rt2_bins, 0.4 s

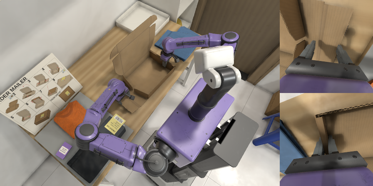R 423 -374 795, 1 -1 -100, 1 100 -1, 17. L 467 22 800, 0 -17 -98, 1 98 -17, 70. Base. Camera 49 340 1867, 30 -34 -89, -77 -64 -1

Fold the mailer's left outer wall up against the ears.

0 127 127 128 128 128 128 255 129 132 111 138 126 126 65 128 128 128
